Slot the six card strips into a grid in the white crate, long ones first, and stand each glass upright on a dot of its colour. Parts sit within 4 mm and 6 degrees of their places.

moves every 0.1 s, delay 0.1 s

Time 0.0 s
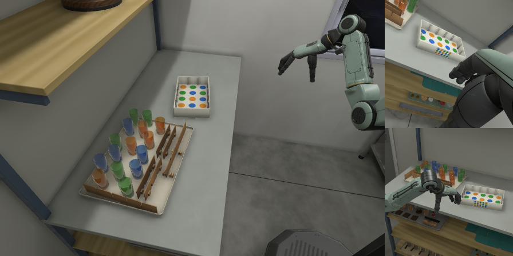C544 R619638477500600500412500547115t519487648i527625649m505626650r484626645e652626395

hold
B503500498
B511500494
B521500488
B531499481
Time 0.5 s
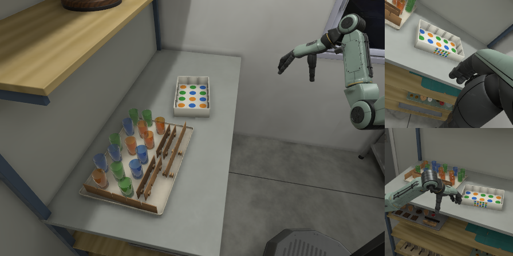C544 R619638479500600500412500548115t519487648i527625649m505626650r484626645e651626396

B539499476
R499501502 B546499473
B552499470
B556498467
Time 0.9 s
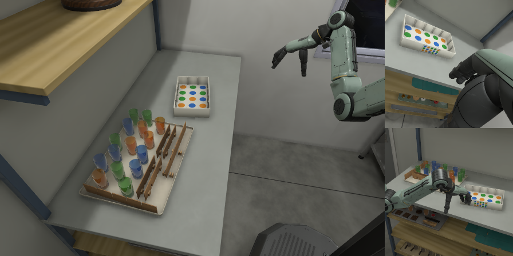C544 R614638493500600500416500555115t519487648i527625649m505626650r484626645e641626406

B557498466
B557498468
B554498469
B550499471
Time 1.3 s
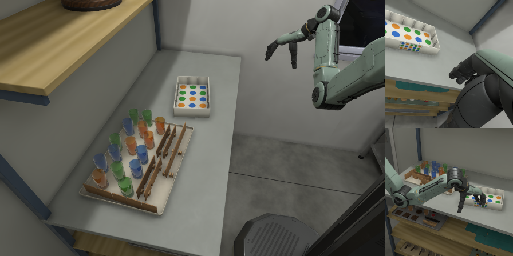C544 R610638511500600500423500563115t519487648i527625649m505626650r484626645e628626422

B544499475
B536499479
B527499484
R501499498 B517500491
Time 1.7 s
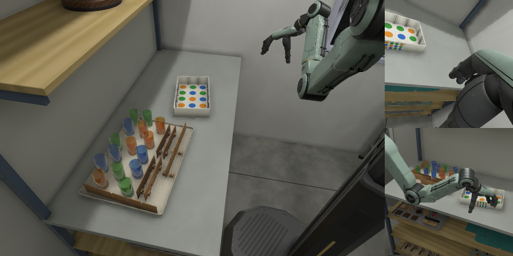C544 R608638525500600500428500569115t519487648i527625649m505626650r484626645e618626435

B507500496
hold
hold
hold
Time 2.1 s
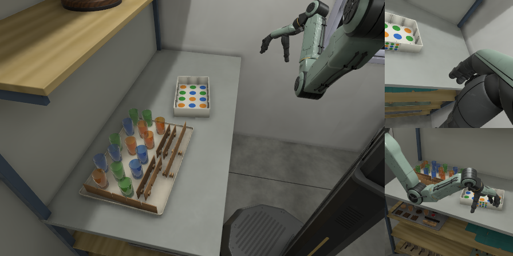C544 R608638527500600500428500570115t519487648i527625649m505626650r484626645e616626438

hold
hold
hold
hold
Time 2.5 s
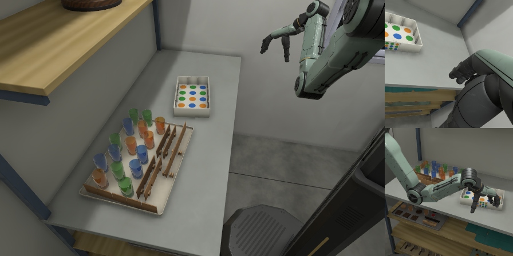C544 R608638527500600500429500570115t519487648i527625649m505626650r484626645e616626438

hold
R500503500e500503500
R500510500e500509500
R500516500e500516500
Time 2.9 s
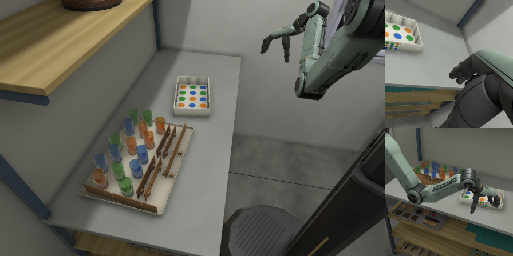C544 R608639527500600500429500570115t519487648i527625649m505626650r484626645e616627438

R500521500e500520499
R500524500e499521498
R500522500e500520499
R499521500e500520500
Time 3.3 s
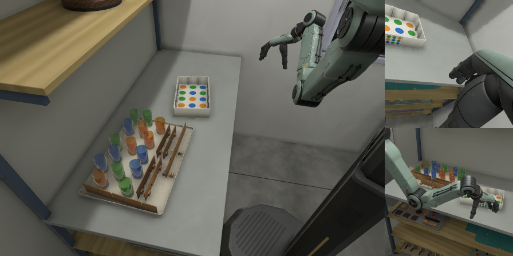C544 R608649527500600500429500570115t519487648i527625649m505626650r484626645e616635437

R500520500e500520500
R500519500e500520500
R500518500e500520501
R500519500e500520500
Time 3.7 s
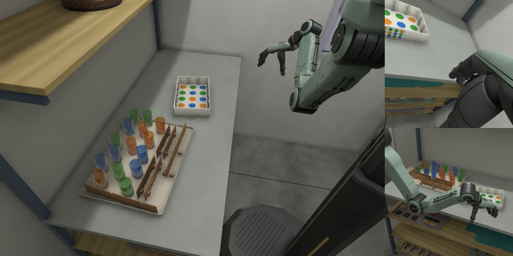C544 R608658527500600500429500570115t519487648i527625649m505626650r484626645e616644437

R500519500e500520500
R500520499e500520500
R500519499e500520500
R500515500e500518502
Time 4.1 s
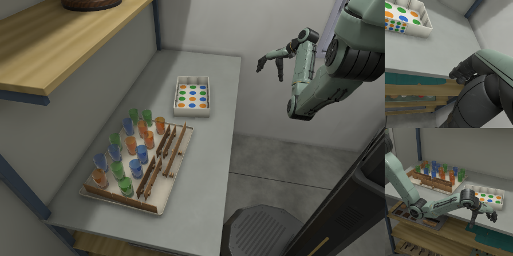C544 R608667527500600500429500570115t519487648i527625649m505626650r484626645e616653437

R500508500e501513503
hold
hold
hold
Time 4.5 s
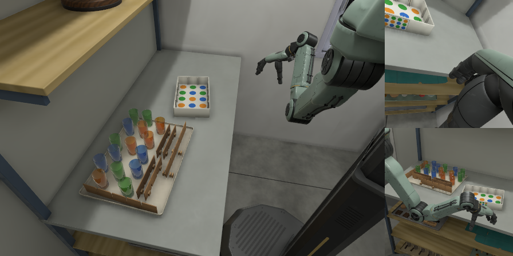C544 R608670527500600500429500570115t519487648i527625649m505626650r484626645e616659438

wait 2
Rm500499500
Ri498500500m500486501r500492501
Ri495500500m501449485r500462497
Ri493500499m502432456r502428468
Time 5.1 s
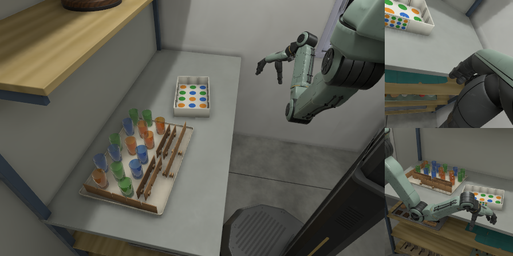C544 R608670527500600500429500570115t519487648i527625649m505623650r484625646e616659438

Rm502446446r502435444
Rm502476459r504463440
Rr502491463
Rm501498492
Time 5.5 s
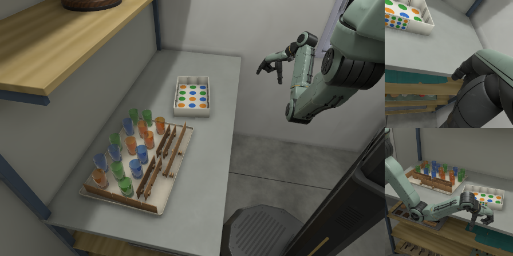C544 R608670527500600500429500570083t519487647i520625648m507554599r486549595e616659438

Rm500500495r500500496
R498500499t500501501i499492502m500500496
R491499493500499500500t500505501i499488502
R482498485t500508501i500486501
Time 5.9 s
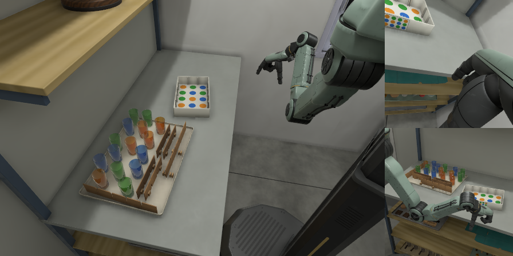C544 R608670526500600500429500570082t520487648i520624649m508552590r487548580e616659438

R474497477500498500500t500511501i500488500
R468498472500497501500t500510501i500490500
R466499470500497501500t500507499i500490500
R465500470500497501500t500505498i500489500
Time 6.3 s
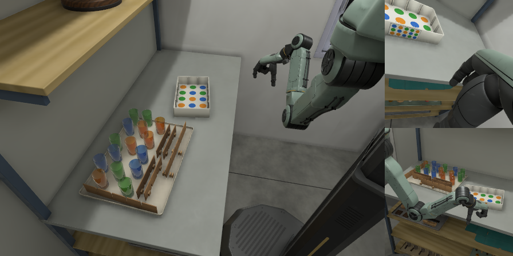C544 R597669517500600501426499568062t520499650i519607650m508552590r487549580e611663432

R465500471500497501500t500507499i500489500
R466500470500497501500t500510500i500489500
R466500470500497501500t500511500i500489500
R466500470499497501500t500512500i501489500
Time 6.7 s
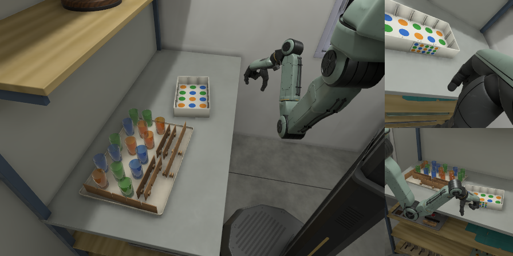C544 R581669504499600502424498565047t520507648i519593650m508552590r487549580e605668422

R465500470499497501500t500512500i501488500
R466500471500497501500t500511500i501488500
R466500471500497501500t500511500i501490500
R466500470500497502500t500510500i500495500
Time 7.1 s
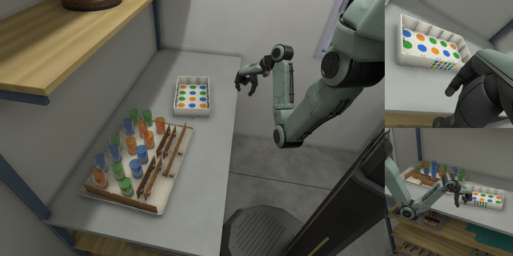C544 R565669491498600502421498561026t520521649i521579650m508552590r487549580e600671413

R466500470500497502500t500510500i500497500
R466500471500497501500t500510500
R466500471499497501500t500502499i501496499
R466500470499497501500t501513496i503485495m500500497r500500498
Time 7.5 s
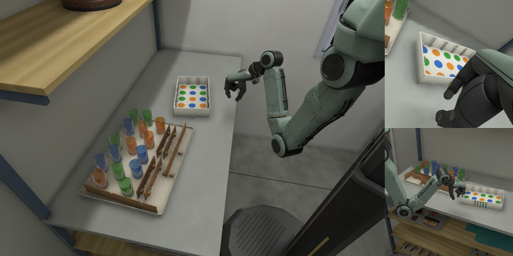C544 R550669477497600502418496558011t520533649i521574650m508552590r487549580e597673404

R465500470500497501500t500501500i500500501m500501500r500499500
R465500470500497502500t500501501i499504501r500499500
R466500470500497502500t499498502m500500502r500500501
R466500471500497501500t500501500i500499499
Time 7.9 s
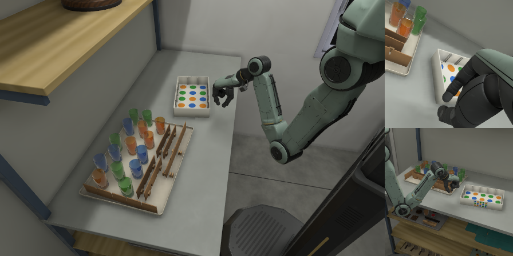C544 R534669464496600502416496554005t520538648i522570650m508553589r487548579e594674398

R466500471500497501500t501514496i502485495m500499497r500501498
R466501471500497501500t500501500i500501500m500500499r500501500
R466501471500497501500t500505499i500498499m500500499r500500499
R466501470500497502500t501509498i501495498m500500497r500500497
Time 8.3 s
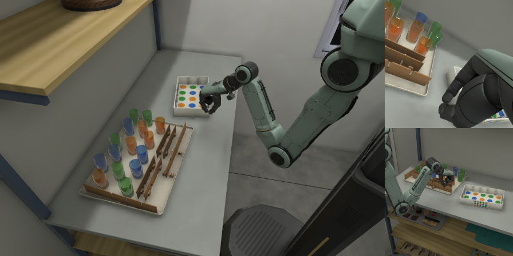C544 R519669451495600502414495550000t520545646i523563647m508552588r487549579e592675395

R466503470500497502500t501515495i502487495
R466505471500497501500t501510497i502491497m500500496r500500496
R466506471500497501500t499491502i498510503m500500503r500500503
R467509471500496502500t499490503m500500503
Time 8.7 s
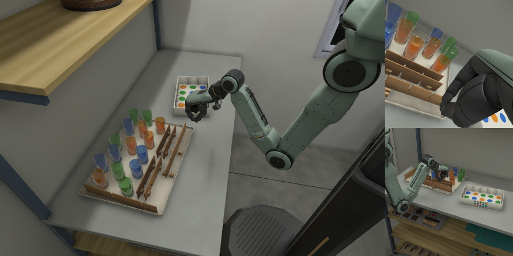C544 R503670437494600502412494546000t520549646i523563647m508552585r487549576e588674392

R469514473
R472519476500497501500t500496501i499504501m500500502
R480521483500497501500
R490521491
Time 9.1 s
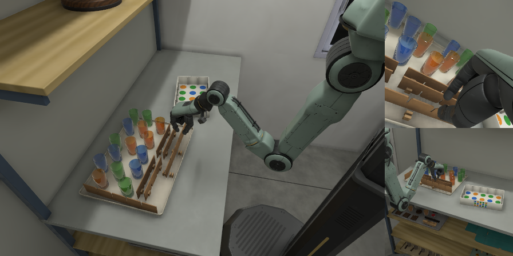C544 R489676425493600503410493542004t519539649i521572650m508552588r487549579e585674390

R497513497
R500504500
hold
hold
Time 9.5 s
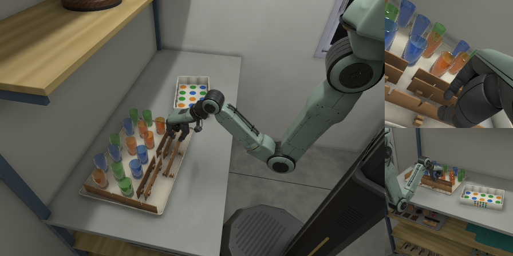C544 R486682423492600502409492541004t520539648i521573650m508552589r487549579e588675388

R499509500500499501500
R498518499
R499520499
R499517500t500501500i500499500
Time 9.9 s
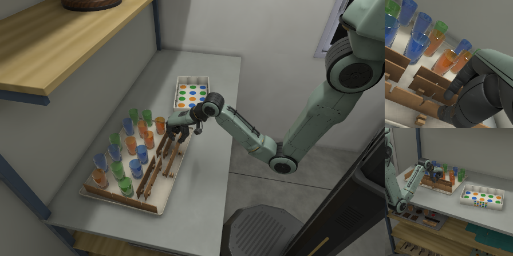C544 R486686422492600502409492540004t520539648i521573650m508552590r487549579e590675388

R500513500t500504500i501496500
R500508500
R500504500t500504500i500496500
Rt500504500i500496500
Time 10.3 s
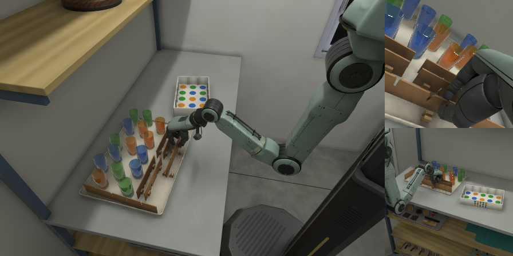C544 R485692422492600502409491540000t520542648i522570650m508552589r487549579e592675387

Ri500496500
Rt500504500i501495500
Rt500504500i501495500
Rt499500500i501497500
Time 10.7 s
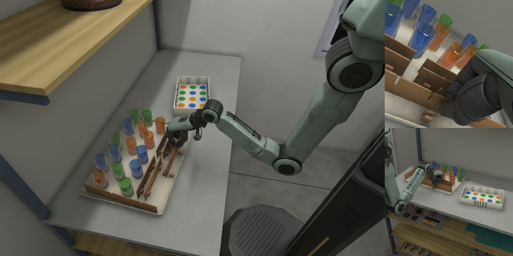C544 R485693422491600502409491540000t520546649i522566650m508552589r487549579e593675387

R500498500t500503499i500496498m500500499
R500485501t501507497i501492496m500500496r500500497
R501471504500499500500t501511496i501491496
R505465518500498500500m500500496r500500496
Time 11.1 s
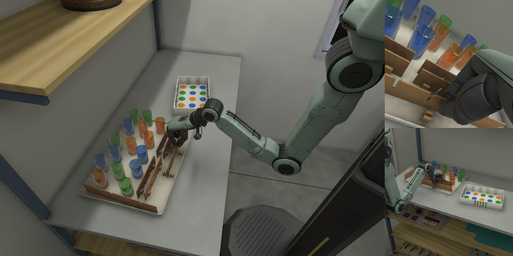C544 R485690423491600502409491540000t520546649i522564650m508552588r487549579e591675387

R509467533500497499500m500500496r500500497
R511475544500497499500m500500496r500500497
R512484550500497500500m500500496r500500497
R513489551501497500500m500500496r500501497
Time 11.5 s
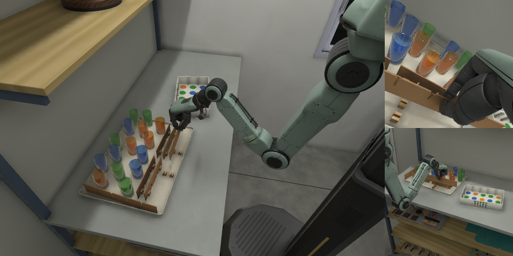C544 R489676435491600502407491536000t520547648i522564650m508553583r487549574e583673394

R514492551501497499500
R514495552501497499500m500500497r500501497
R513497553501497500500m500501497r500501497
R513499553501497500500
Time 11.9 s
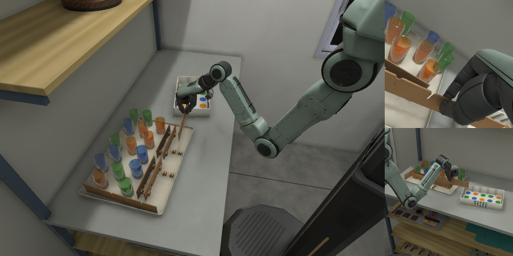C544 R495672459492600502405491532000t520547648i522564650m508553579r487550571e579670406

R514499552501497500500m500501498r500501498
R514499552501497500500
R513500552501497500500
R513500552501497500500
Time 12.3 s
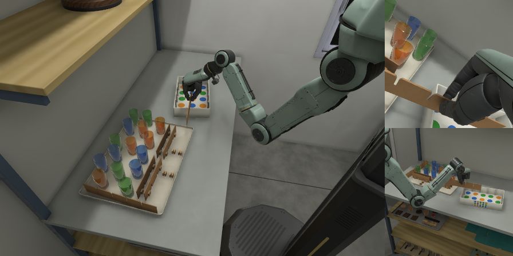C544 R501672482491600502404491526000t520547648i522564650m508554576r487551568e577666419

R514500552501497500500
R514500552501497500500
R513500550501497500500
R511501542501498500500
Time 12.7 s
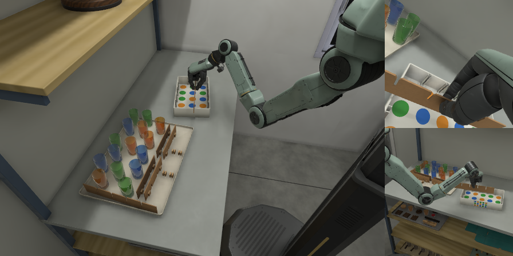C544 R507672506491600502403491521000t520547648i522564650m508554576r487551568e577658435

R508502532501498500500
R504501517
R501500505
hold
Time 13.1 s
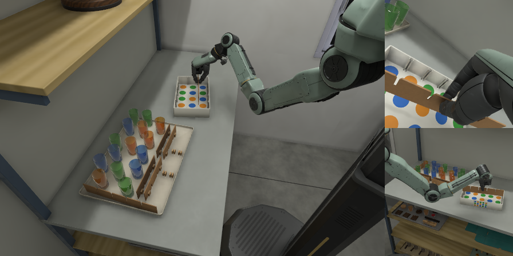C544 R511673520491600502402491518000t520547648i522564650m508554576r487551568e577651445

hold
hold
R500506499501501500500
R499512499501502500500
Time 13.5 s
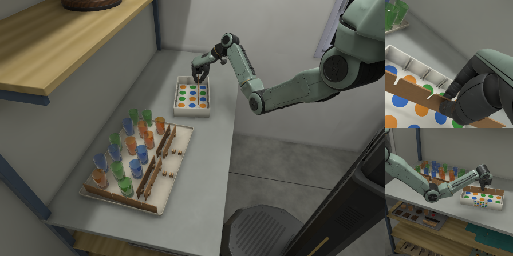C544 R511673520491600503402491518000t520547648i522564650m508554576r487551568e577651445

R499513499
R500510500500501500500
R500507499t502509497r500501499
R500506499
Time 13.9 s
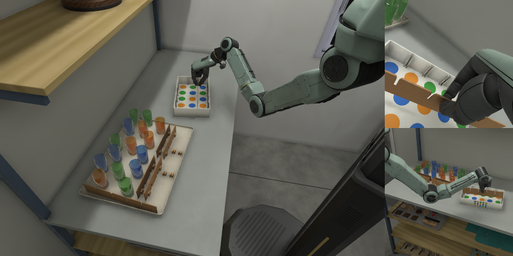C544 R511678520491600504402491520000t520547648i522564650m508554576r487551568e578653442

R500506500499500500500
R500508501498500500500
R500512501498500500500
R500515501
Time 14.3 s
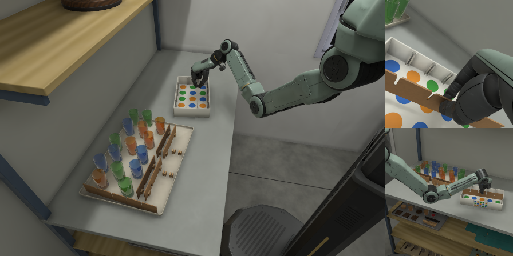C544 R511681520492600502402491520000t520547648i522564650m508554576r487552567e578653442

R500517500
R500517498
R500516499
R500515500
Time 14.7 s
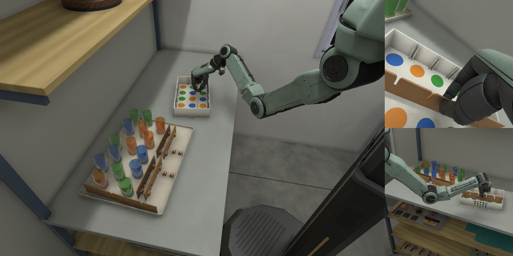C544 R511688520492600501402492520000t520548648i522564650m508554576r487552567e579654441

R500512500
R500508500
hold
hold
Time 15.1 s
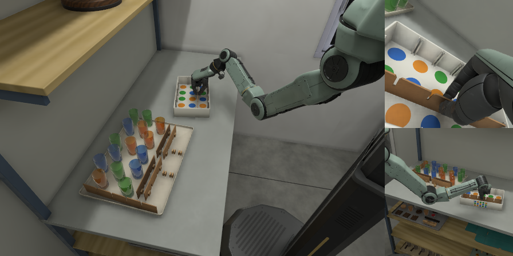C544 R511692520491600501402491520000t520547648i522564650m508554576r487552567e579654440

R500505500
hold
R500504500t501506498i501494498
R500503500t500502499i500498499
R500501500t500499500i500501500
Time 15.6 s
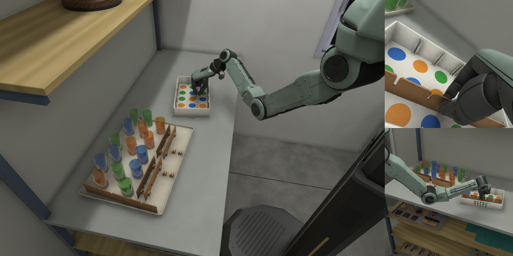C544 R511692520491600502402491520000t520547648i522564650m508554576r487552567e579654440

hold
Rt500499500i500501500
Rt500499500i500501500
Rt500497500i499503500
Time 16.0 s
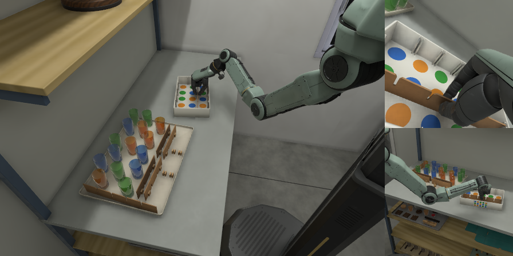C544 R511693520491600501402491520000t520545648i522566650m508554576r487552567e579655440

Rt500494500i499507500m500499503r500498504
Rm500497505r500497507
R500498499t500497500m500499509r500497509
R500486499500499500500t500499501m500500505r500498508
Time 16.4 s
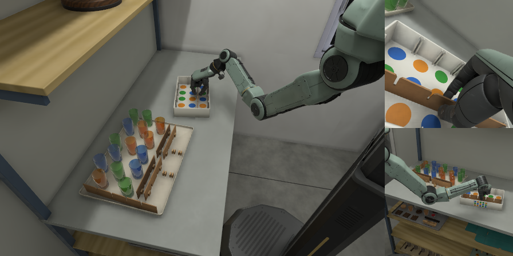C544 R511693520492600501402491520003t520540648i521572650m508552580r487549572e579655440

R498474497500498500500m500500503
R491470484500495500500m500500503r500500503
R483473468499491500500r500500502
R478480459499489500500
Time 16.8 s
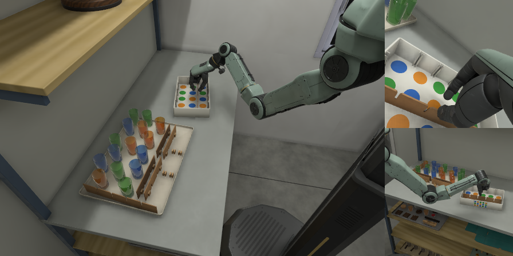C544 R508682515491600501401491515004t520540649i521573650m508552585r487548579e578654441

R475487455500489500500m500500503
R474493454500489500500
R475495454499489500500m500500503
R475497453499489500500
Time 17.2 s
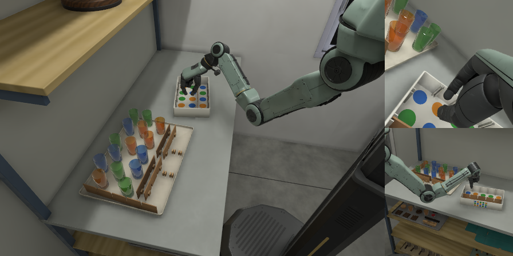C544 R497677495491600500400491498004t520540649i521573650m508552589r487548580e573657434

R475497454499489500500
R475499454499489500500
R475500454499490500500
R475500454499490500500
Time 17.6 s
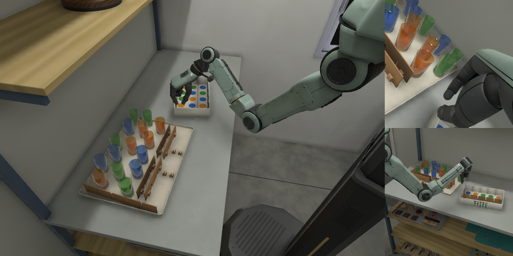C544 R486676474492600498402492482004t520540649i521573650m508552590r487548580e569659427

R475499454499489500500
R475500453500489500500
R475500454500489500500
R475500454499489500500
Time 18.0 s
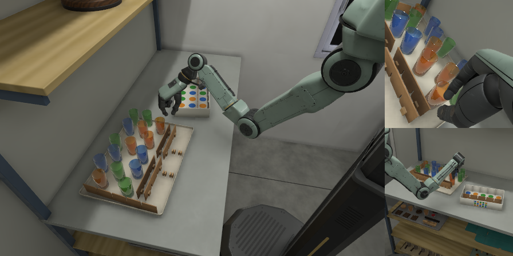C544 R475676454493600497406492466004t520540649i521573650m508552590r487548580e563660420

R475500454499490501500
R475500454499490501500
R476500454499489500500
R475499455500489500500
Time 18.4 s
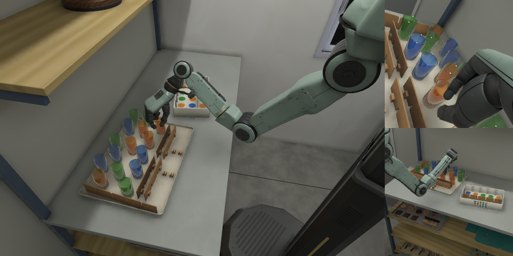C544 R464676433494600495413492451004t520540649i521573650m508552590r487548580e557659414

R475500455500490501500
R475500454499490501500
R476500454499489500500
R475499454500489500500
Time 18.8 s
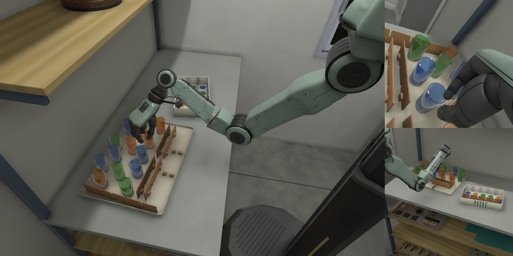C544 R452676412495600494423492437004t520540649i521573650m508552590r487548580e549657408

R475500454500490501500
R475500454499490501500
R475499454499490501500
R476500454500490501500
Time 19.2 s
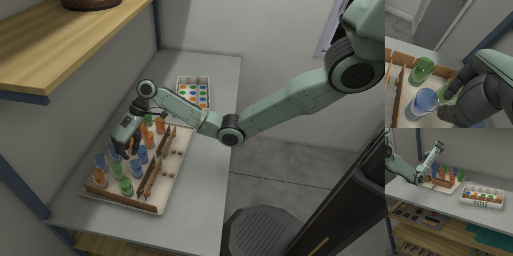C544 R441676391496600493434492425004t520540649i521573650m508552590r487548580e539651401

R476502455500489501500
R475504455499489500500
R475507456499490500500
R481513466500492501500
